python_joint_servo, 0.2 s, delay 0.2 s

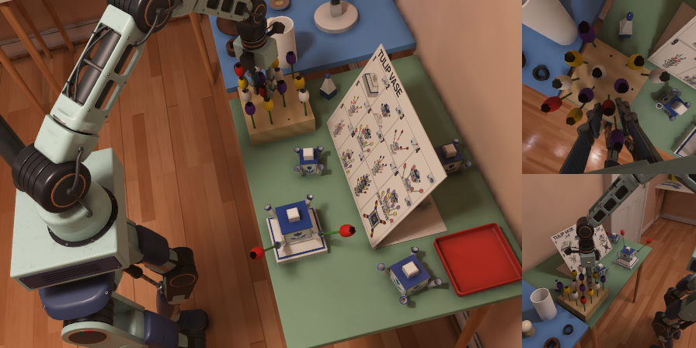R joints -38 54 4 81 -4 44 -2, 475 387 94, 1 2 -100, 71 -70 -1, 31. Torso joints 411. Base. Camera 407 -663 1212, 0 57 -82, 97 -19 -13
arm.servo_j([-0.667, 0.938, 0.071, 1.413, -0.069, 0.769, -0.039])
arm.gripper.move(0.031)
torso.move(0.411)
base.move(0.000, 0.000, 0.000)

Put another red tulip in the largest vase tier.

arm.servo_j([-0.669, 0.930, 0.070, 1.415, -0.071, 0.775, -0.036])
arm.gripper.move(0.022)
